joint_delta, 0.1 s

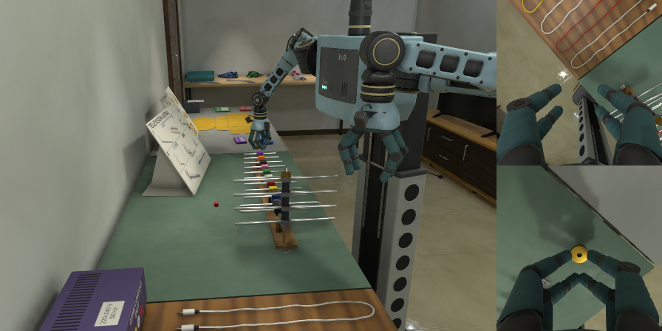R joints 65 119 -122 91 -73 37 -63, 91 -636 49, 0 -1 -100, -92 -38 0, 17, tips 19 -16 130, 19 17 130, -19 6 127, -19 -6 127. L joints 95 109 -82 132 -82 101 -32, 293 407 312, 0 0 -100, 56 -83 0, 50, tips 19 33 131, 19 -33 131, -19 -33 131, -19 33 131. Torso joints 744. Base. Camera 775 1015 579, -33 -88 -33, -93 36 -1

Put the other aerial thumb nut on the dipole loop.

R447546609653385538452485t500515494i500476489m500488494r500512494 L500500500499501500500499i500500500m500500500r500500500 B500500500
